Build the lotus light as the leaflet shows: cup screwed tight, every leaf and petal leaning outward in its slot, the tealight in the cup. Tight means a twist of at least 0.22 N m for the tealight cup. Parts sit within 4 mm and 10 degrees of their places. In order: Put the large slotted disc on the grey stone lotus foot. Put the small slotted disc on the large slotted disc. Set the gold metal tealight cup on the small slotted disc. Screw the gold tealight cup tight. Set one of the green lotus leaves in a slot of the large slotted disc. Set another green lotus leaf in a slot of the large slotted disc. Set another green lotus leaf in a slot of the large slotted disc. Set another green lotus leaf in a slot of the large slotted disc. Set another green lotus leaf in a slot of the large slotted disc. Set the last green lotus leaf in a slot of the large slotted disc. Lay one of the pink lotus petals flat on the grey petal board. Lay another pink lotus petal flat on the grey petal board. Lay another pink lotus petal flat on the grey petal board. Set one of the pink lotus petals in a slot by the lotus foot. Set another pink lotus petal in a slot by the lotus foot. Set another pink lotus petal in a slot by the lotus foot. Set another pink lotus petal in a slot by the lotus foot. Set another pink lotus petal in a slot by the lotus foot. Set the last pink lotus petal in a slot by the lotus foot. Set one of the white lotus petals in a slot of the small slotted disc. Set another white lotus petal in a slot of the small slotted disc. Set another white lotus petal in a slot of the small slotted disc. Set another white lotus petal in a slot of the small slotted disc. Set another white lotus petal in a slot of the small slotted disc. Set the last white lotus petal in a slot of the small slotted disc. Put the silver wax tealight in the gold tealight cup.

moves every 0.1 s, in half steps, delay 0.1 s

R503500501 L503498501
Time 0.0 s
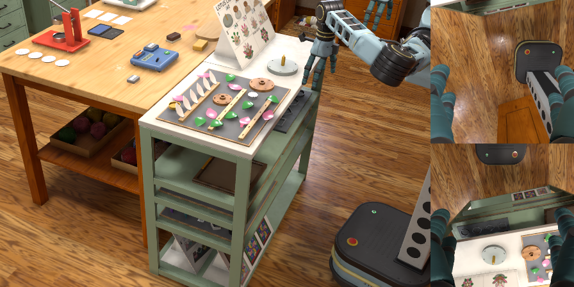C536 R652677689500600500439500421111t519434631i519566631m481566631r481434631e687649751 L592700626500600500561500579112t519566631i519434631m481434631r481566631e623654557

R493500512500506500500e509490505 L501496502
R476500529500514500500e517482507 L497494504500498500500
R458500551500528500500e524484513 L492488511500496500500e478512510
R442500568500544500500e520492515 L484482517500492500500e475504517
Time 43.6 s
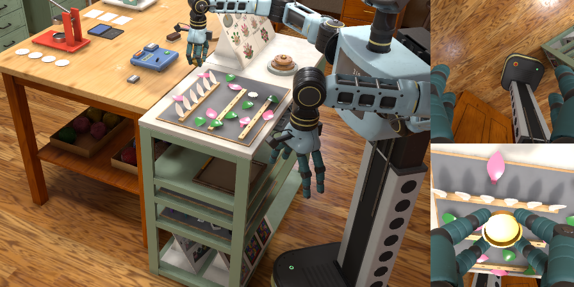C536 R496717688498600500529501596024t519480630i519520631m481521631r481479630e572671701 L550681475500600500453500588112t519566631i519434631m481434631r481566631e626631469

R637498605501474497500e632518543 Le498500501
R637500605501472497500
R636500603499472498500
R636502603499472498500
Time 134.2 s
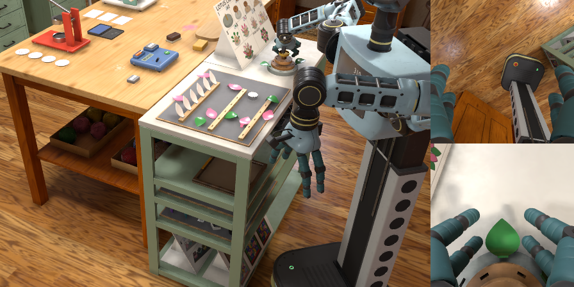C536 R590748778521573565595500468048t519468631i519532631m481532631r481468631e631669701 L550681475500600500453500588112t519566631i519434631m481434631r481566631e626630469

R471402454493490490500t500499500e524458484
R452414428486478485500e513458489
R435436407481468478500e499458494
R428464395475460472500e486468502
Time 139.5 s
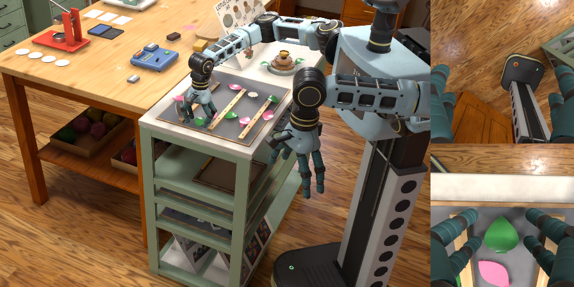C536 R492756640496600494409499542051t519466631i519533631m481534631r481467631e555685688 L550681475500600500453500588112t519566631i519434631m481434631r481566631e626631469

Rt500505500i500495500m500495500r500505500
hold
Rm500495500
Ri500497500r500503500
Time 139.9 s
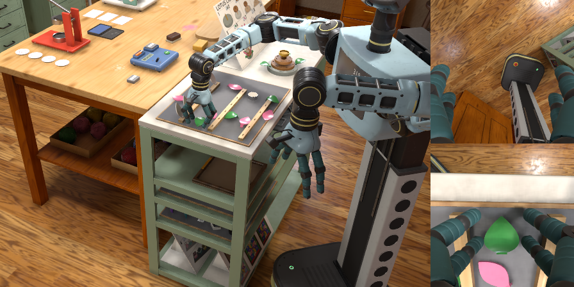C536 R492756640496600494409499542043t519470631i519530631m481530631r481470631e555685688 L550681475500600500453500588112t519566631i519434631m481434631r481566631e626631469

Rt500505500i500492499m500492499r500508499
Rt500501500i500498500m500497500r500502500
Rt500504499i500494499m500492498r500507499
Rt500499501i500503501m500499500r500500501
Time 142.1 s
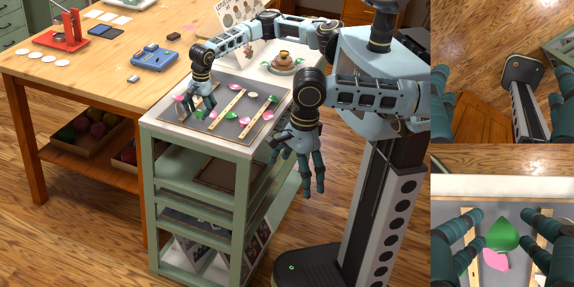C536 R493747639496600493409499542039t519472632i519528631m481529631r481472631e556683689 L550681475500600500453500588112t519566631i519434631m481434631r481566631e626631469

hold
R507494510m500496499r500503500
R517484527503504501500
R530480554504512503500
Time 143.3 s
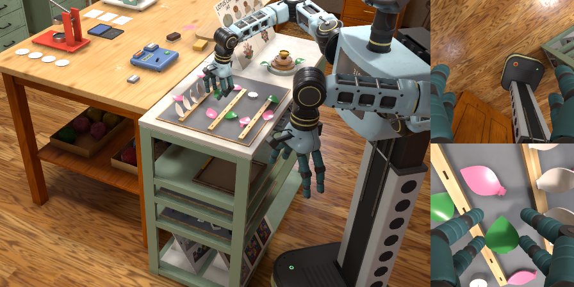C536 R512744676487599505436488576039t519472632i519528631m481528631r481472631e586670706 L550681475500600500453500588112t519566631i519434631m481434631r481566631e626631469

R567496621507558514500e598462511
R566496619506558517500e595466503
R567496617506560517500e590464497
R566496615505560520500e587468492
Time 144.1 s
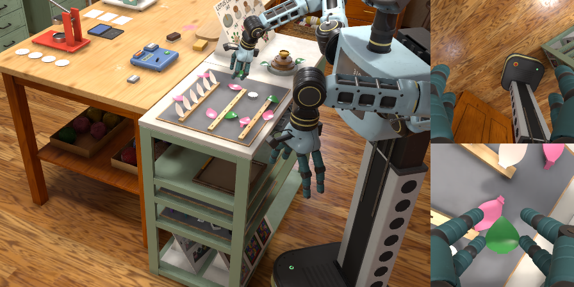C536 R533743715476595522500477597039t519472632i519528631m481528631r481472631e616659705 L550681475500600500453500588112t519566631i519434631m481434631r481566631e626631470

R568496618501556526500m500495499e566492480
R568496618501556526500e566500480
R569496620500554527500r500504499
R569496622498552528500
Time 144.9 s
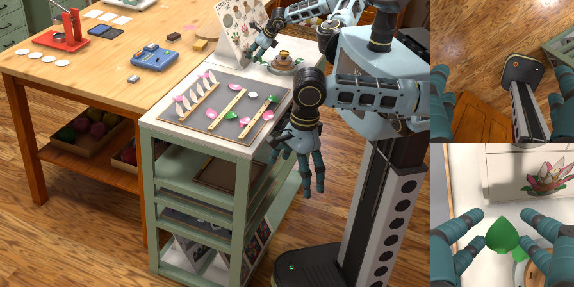C536 R554742754466586537559489580039t519472632i519528631m481528631r481472631e633661699 L550681475500600500453500588112t519566631i519434631m481434631r481566631e626631469

R562496612499532521500
R556498599499526516500r500505499
R548502586500520513500r500505498
R535512563500512509500e496538506
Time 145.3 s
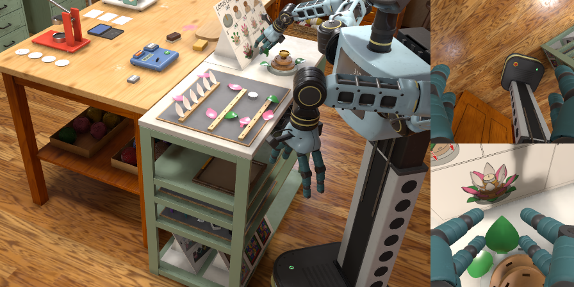C536 R564742771463583542572497570039t519472632i519528631m481528631r481472631e634666699 L550681475500600500453500588112t519566631i519434631m481434631r481566631e626631469

R521526539501506506500e495534504
R509528518e494528505
R503520505
R503508501
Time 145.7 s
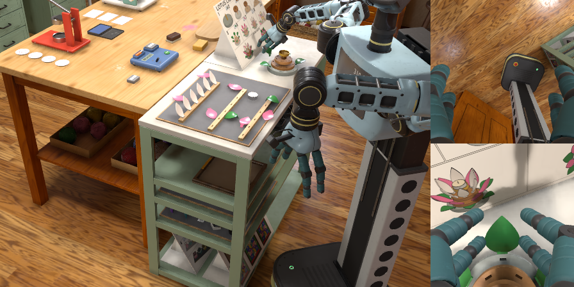C536 R566746776462582543574499568039t519472632i519528631m481528631r481472631e634671699 L550681475500600500453500588112t519566631i519434631m481434631r481566631e626631470

R502502499
hold
hold
R508500494500502500500r500505500
R514500487
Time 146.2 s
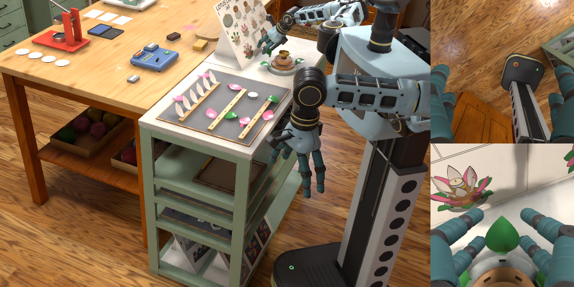C536 R566746776462582543574498568039t519472632i519528631m481528631r481472631e634671699 L550681475500600500453500588112t519566631i519434631m481434631r481566631e626631470

R518500482503502501500
R518500482503502501500e512476492
R514506487m500495499e503476496
R510510493e493482503
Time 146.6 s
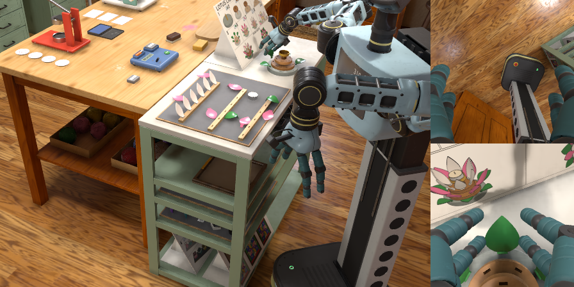C536 R569746774463581545575498567039t519472632i519528631m481528631r481472631e636668698 L550681475500600500453500588112t519566631i519434631m481434631r481566631e626631470

R505512496
R502512499
R502512499
R501510497
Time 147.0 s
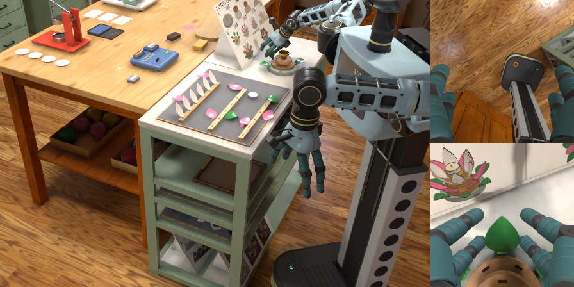C536 R569749773463581545575498567039t519472632i519528631m481528631r481472631e635667699 L550681475500600500453500588112t519566631i519434631m481434631r481566631e626631470

R503506496
hold
hold
hold
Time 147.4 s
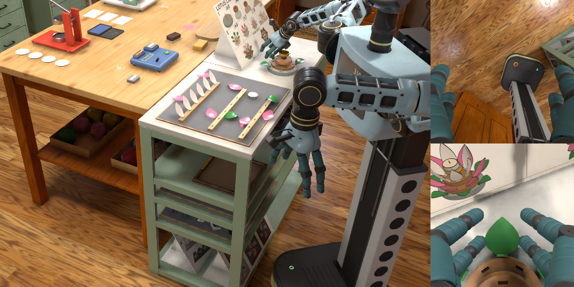C536 R570749773463581545575498567039t519472632i519528631m481528631r481472631e635667699 L550681475500600500453500588112t519566631i519434631m481434631r481566631e626631470

R498482501505500506500e503482496
R497466504513498514500r500506499e509470491
R496456506521498521500
R497462504523496525500
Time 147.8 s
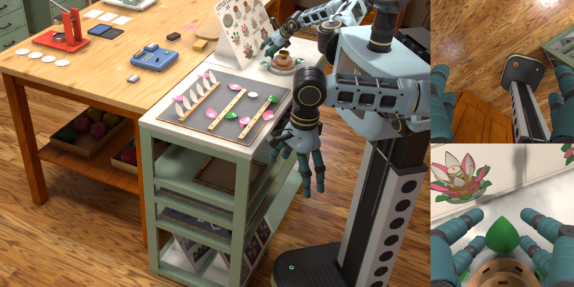C536 R569746774458577549574498567039t519472632i519528631m481528631r481472631e635664698 L550681475500600500453500588112t519566631i519434631m481434631r481566631e626631470

R498484501518498520500
R497508499511498513500
R498518501
Rr500506498
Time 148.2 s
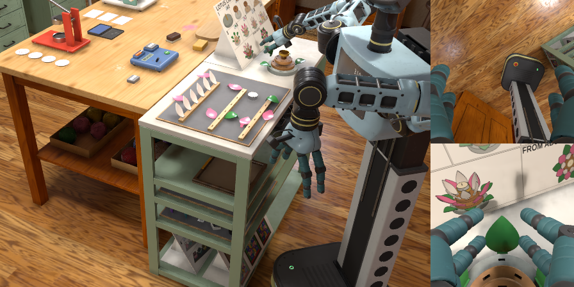C536 R568745774451569554574499568039t519472632i519528631m481528631r481472631e638666697 L550681475500600500453500588112t519566631i519434631m481434631r481566631e626631470

hold
hold
Rr500505499
hold
R504498498496500495500
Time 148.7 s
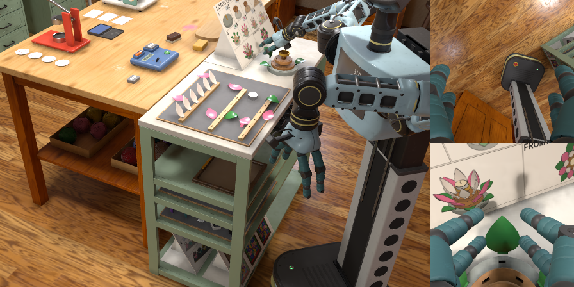C536 R568745774451568554574499568039t519472632i519528631m481528631r481473631e638666697 L550681475500600500453500588112t519566631i519434631m481434631r481566631e626631470

R505500497488500488500
R506502495482500482500
R505504491479500479500m500494499
R503504492482500482500
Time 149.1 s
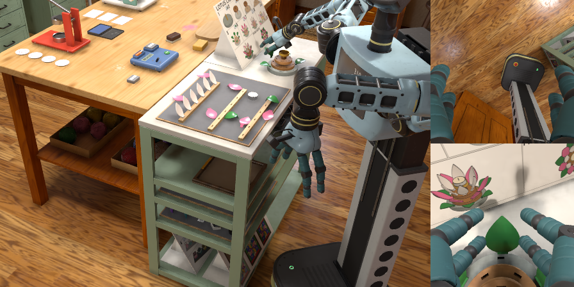C536 R569746774456575550574499567039t519472632i519528631m481528631r481472631e633661699 L550681475500600500453500588112t519566631i519434631m481434631r481566631e626631470

R502508495
R503510496
R502510499
R502510499r500505500
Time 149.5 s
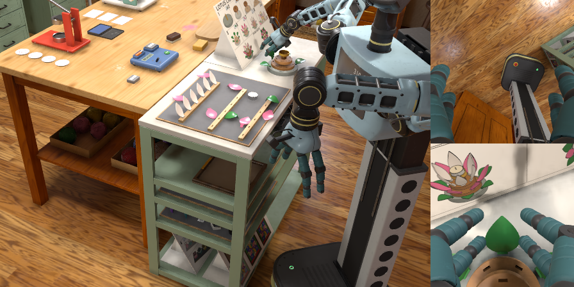C536 R569747773461580545574498568039t519472632i519528631m481528631r481472631e632662699 L550681475500600500453500588112t519566631i519434631m481434631r481566631e626631470

R502510499
R501510497
hold
hold
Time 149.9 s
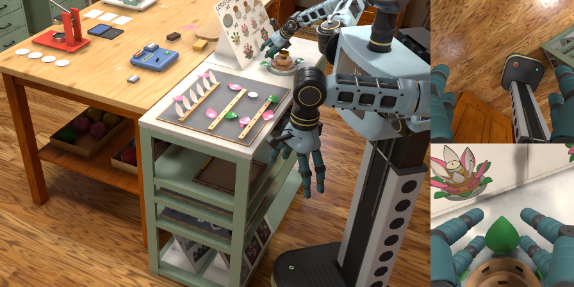C536 R569749773461580545574498568039t519472632i519528631m481528631r481472631e631662700 L550681475500600500453500588112t519566631i519434631m481434631r481566631e626631470

hold
hold
R502498499
R502500499r500506499
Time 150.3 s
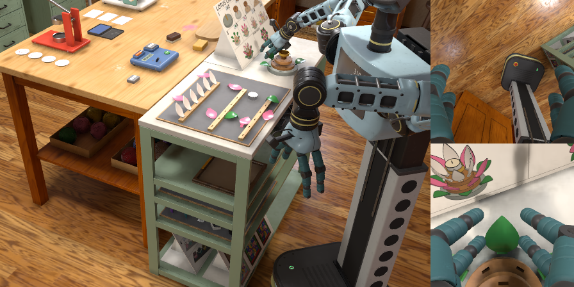C536 R569750773461580545574498568039t519472632i519528631m481528631r481472631e631662700 L550681475500600500453500588112t519566631i519434631m481434631r481566631e626631470

R502504499
R502508499
R502510499r500506498
hold
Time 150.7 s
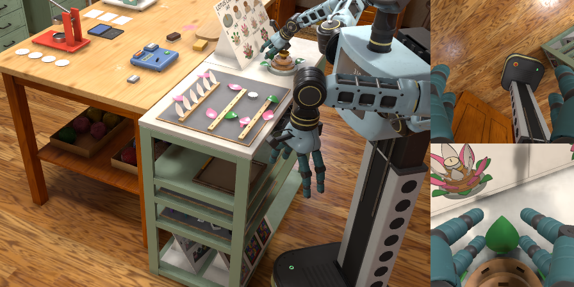C536 R569751773461580545574498568039t519472632i519528631m481528631r481472631e631663700 L550681475500600500453500588112t519566631i519434631m481434631r481566631e626631470

R502504499
Rt500496500i500504500m500500499r500500499
Rm500501500
Rm500501500r500499500
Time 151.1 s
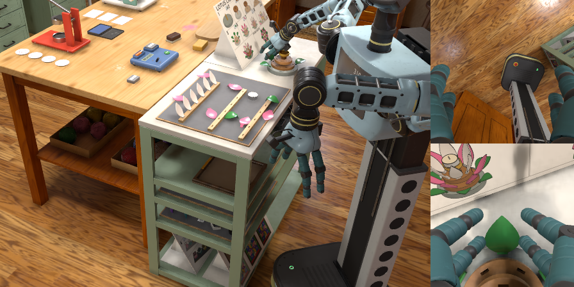C536 R569751773461580545574498568044t519470632i519530631m481529631r481471631e631663700 L550681475500600500453500588112t519566631i519434631m481434631r481566631e626631470

Rm500501500r500499500
Rm500502500r500498500
Ri500501500m500503500r500498500
Rr500497500
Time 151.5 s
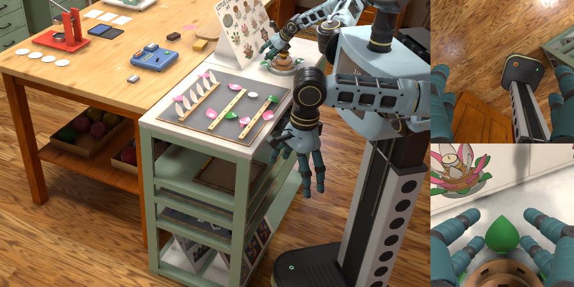C536 R569751773461580545574498568047t519468632i519532631m481531631r481470631e631663700 L550681475500600500453500588112t519566631i519434631m481434631r481566631e626631470

hold
hold
R501472497
R498446492t500497500i500502500m500503500r500498501
R489424468499496498500
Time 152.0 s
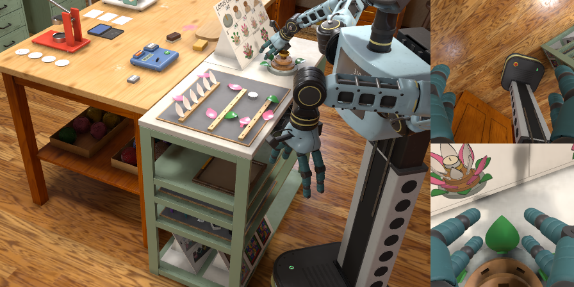C536 R569748773461580545574498568048t519468632i519532631m481532631r481468631e632661699 L550681475500600500453500588112t519566631i519434631m481434631r481566631e626631470

R477420438497492495500i500502500m500502500e514428473
R462434403497486490500r500499500e504418471
R452456377496480487500e494424474
R445476362497476484500e486436480
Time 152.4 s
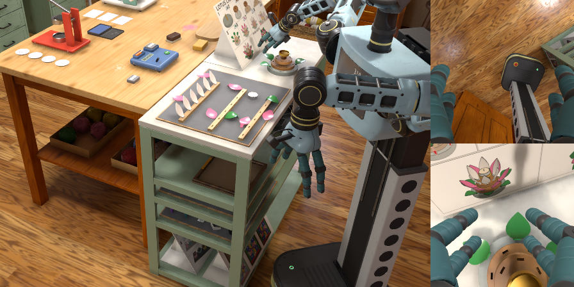C536 R564737760462582542569496572052t519466632i519534631m481534631r481466631e632649695 L550681475500600500453500588112t519566631i519434631m481434631r481566631e626631470

R443490359494472483500e484452485
R443496359494470483500e483466493
R443500359493468481500e479476499
R443500359493466481500
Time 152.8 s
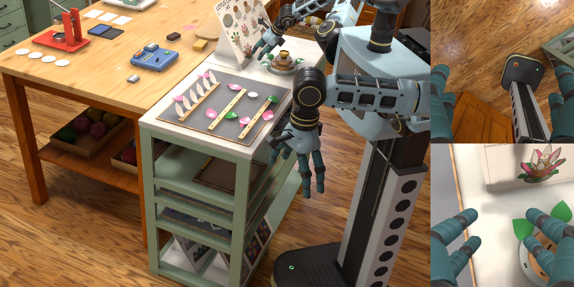C536 R555736738464587534557491582052t519466632i519534631m481534631r481466631e630642693 L550681475500600500453500588112t519566631i519434631m481434631r481566631e626631470

R444500360491464482500
R445500362491462482500
R445500362490460483500
R445500362490460485500
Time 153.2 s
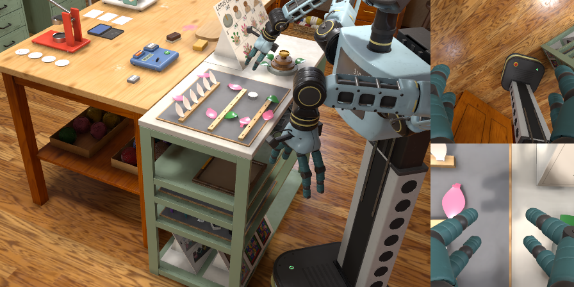C536 R546736716468592524538489592052t519466632i519534631m481534631r481466631e624640695 L550681475500600500453500588112t519566631i519434631m481434631r481566631e626631470

R445500362490460485500e450518526
R447500361489462487500
R447500361489462487500
R447498361490462489500
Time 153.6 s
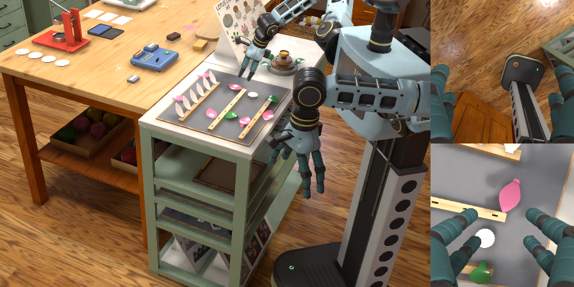C536 R536736694472595513517492598052t519466632i519534631m481534631r481466631e615643699 L550681475500600500453500588112t519566631i519434631m481434631r481566631e626631470

R445498362491464491500
R446498364490468494500
R448500368491472495500
R453504378492476497500
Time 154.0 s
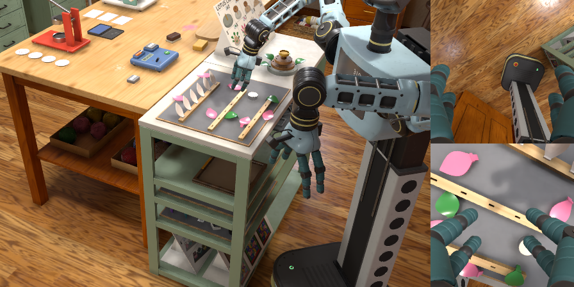C536 R527736672475597504498496600052t519466632i519534631m481534631r481466631e601651704 L550681475500600500453500588112t519566631i519434631m481434631r481566631e626631470

R458510389492480497500
R465522408495486498500
R472532427496490500500
R482540453
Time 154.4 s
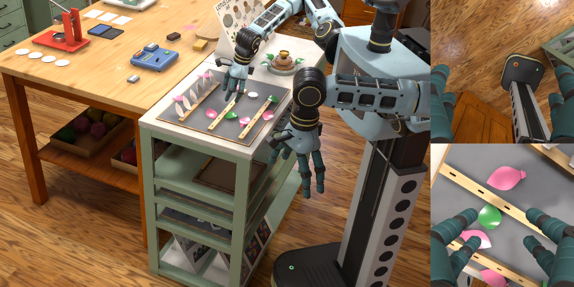C536 R520739655477597499489499599052t519465632i519534631m481534631r481466631e588663706 L550681475500600500453500588112t519566631i519434631m481434631r481566631e626631470

R492540475
R500530491
hold
hold
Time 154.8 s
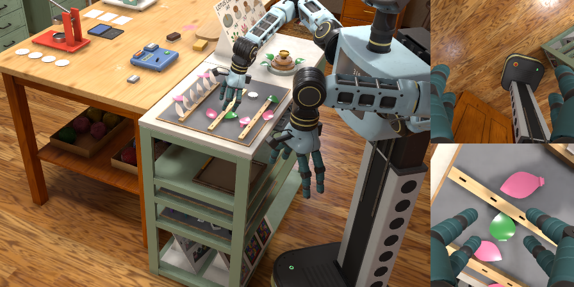C536 R519744652477597498488499599052t519465632i519534631m481534631r481466631e584667705 L550681475500600500453500588112t519566631i519434631m481434631r481566631e626631469

hold
hold
R501512502500500496500
R501524502501500493500
R500536500500500491500
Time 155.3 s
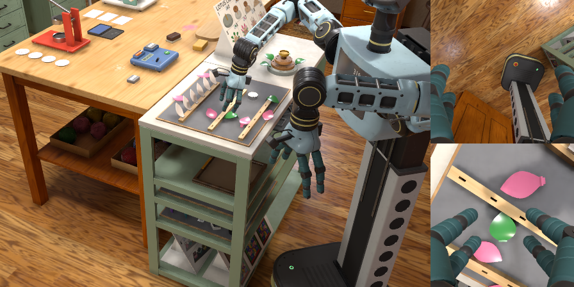C536 R519745652477597498488500599052t519465632i519534631m481534631r481466631e583668705 L550681475500600500453500588112t519566631i519434631m481434631r481566631e626631469

R500538500500500491500
R500536500
R503532501
R503526501
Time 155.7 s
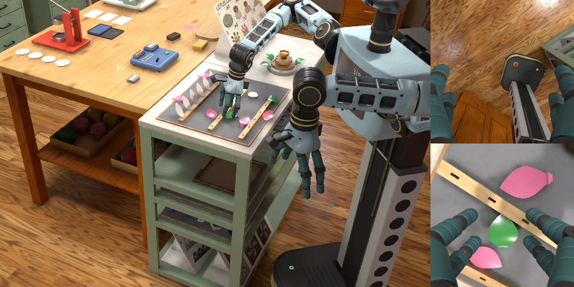C536 R519752652482598498488500599052t519465632i519534631m481534631r481466631e580672704 L550681475500600500453500588112t519566631i519434631m481434631r481566631e626631469

R503522501
hold
hold
hold
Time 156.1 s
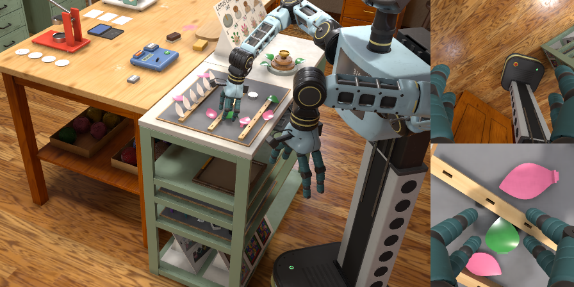C536 R519754652482598498488500599052t519465632i519534631m481534631r481466631e580673704 L550681475500600500453500588112t519566631i519434631m481434631r481566631e626631469

Rt500505500i500495500m500495501r500505500
hold
Rt500505500i500495500r500505500
Rt500504500i500497500r500504500
